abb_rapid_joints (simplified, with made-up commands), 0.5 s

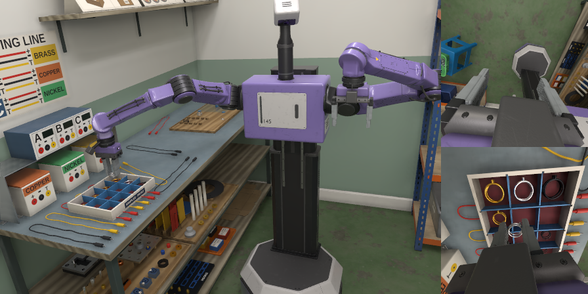R joints 113 11 -60 70 77 -82 130, 469 -616 93, -1 0 -100, -10 100 0, 28. L joints 152 77 66 130 -1 -141 111, 317 280 301, 0 0 -100, 0 -100 0, 94. Torso joints 713. Base. Camera 1537 366 714, -84 -39 -37, -39 92 -8
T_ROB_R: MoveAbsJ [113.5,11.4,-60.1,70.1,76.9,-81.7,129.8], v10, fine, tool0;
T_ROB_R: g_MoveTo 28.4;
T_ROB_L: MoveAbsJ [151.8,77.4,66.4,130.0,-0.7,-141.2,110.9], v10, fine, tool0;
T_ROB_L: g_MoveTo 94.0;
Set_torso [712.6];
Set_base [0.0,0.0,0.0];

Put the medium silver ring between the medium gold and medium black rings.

T_ROB_R: MoveAbsJ [105.1,14.5,-55.3,51.3,77.3,-85.3,144.4], v200, fine, tool0;
T_ROB_R: g_MoveTo 0.2;
T_ROB_L: MoveAbsJ [151.9,77.3,66.4,129.9,-0.6,-141.3,111.0], v10, fine, tool0;
Set_base [0.1,0.0,0.0];
